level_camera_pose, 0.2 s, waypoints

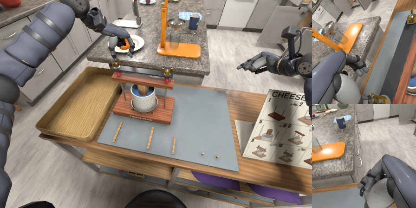R 341 328 459, -58 72 38, 55 0 83, 0, tips 21 44 80, 17 47 124, 6 43 75, -10 40 66, -22 39 60. L -134 306 510, 0 100 0, -78 0 -62, 47, tips 12 -13 124, 24 -75 125, 6 -75 125, -10 -41 66, -21 -40 59. Base. Head 2 51. Camera 597, 0 77 63, 100 0 0
R585582365442572538555500583000t500500500i500500500m500500500r500500500l500500500 L466576377500600500422500438047t500500500i500500500m500500500r500500500l500500500 B500500500 E500500

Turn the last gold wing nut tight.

Ri500501501 L470576375500600500423500436040t501494499i500501500l500500499
